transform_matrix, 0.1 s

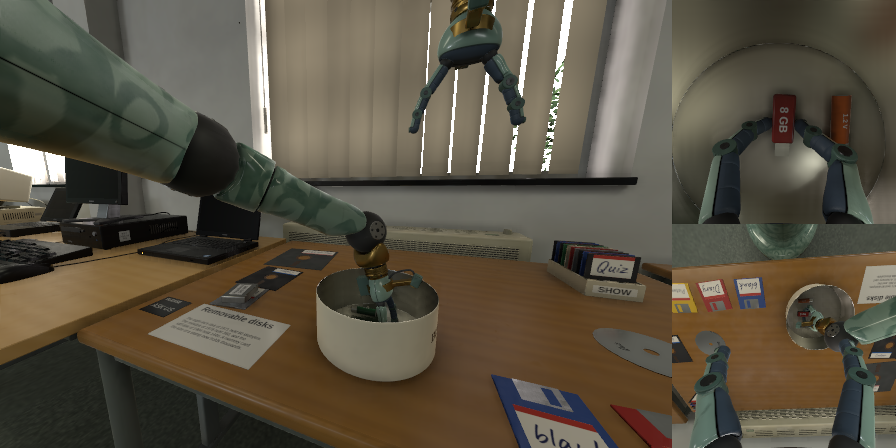R 413 -10 323, 0 0 -100, 0 100 0, 83, tips 0 -49 96, 0 49 97. L 476 58 15, -3 -29 -96, -100 10 0, 17, tips 0 14 97, 0 -14 97. Camera 126 32 252, 93 33 -16, 34 -94 0
right matrix: -1.000 0.000 -0.002 0.413 0.000 1.000 -0.001 -0.010 0.002 -0.001 -1.000 0.323; gripper: 0.083; thumb: 0.000 -0.049 0.096; index: 0.000 0.049 0.097
left matrix: -0.095 -0.995 -0.030 0.476 -0.952 0.100 -0.291 0.058 0.292 0.001 -0.956 0.015; gripper: 0.017; thumb: 0.000 0.014 0.097; index: 0.000 -0.014 0.097

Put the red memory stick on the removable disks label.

right matrix: -1.000 0.000 -0.001 0.413 0.000 1.000 -0.001 -0.010 0.001 -0.001 -1.000 0.323
left matrix: -0.094 -0.995 -0.029 0.476 -0.952 0.098 -0.291 0.058 0.292 0.000 -0.956 0.016; gripper: 0.001; thumb: 0.000 0.010 0.096; index: 0.000 -0.008 0.095
